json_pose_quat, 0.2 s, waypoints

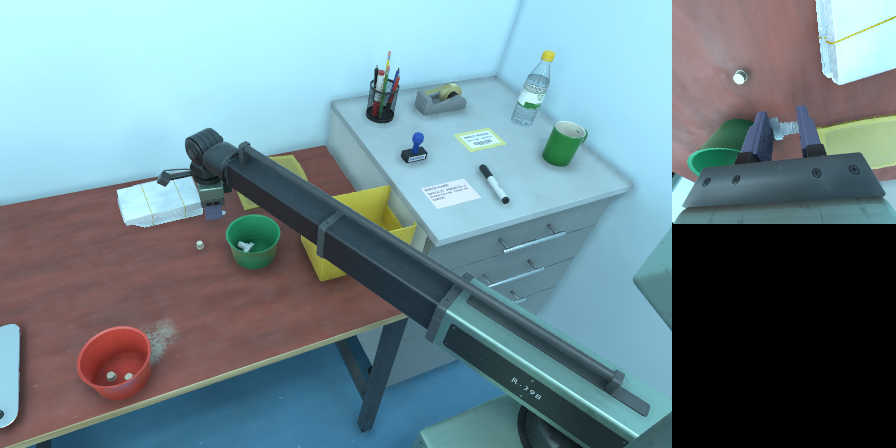R 822 390 822, 0 0 -100, 99 -12 0, 31. Base. Camera -54 516 1638, 63 -34 -70, -40 -91 8
{"arm": {"position": [0.822, 0.390, 0.822], "rotation": [0.000, -0.747, -0.664, -0.001], "gripper": 0.031}, "base": [0.000, 0.000, 0.000]}

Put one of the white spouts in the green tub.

{"arm": {"position": [0.822, 0.390, 0.850], "gripper": 0.027}}
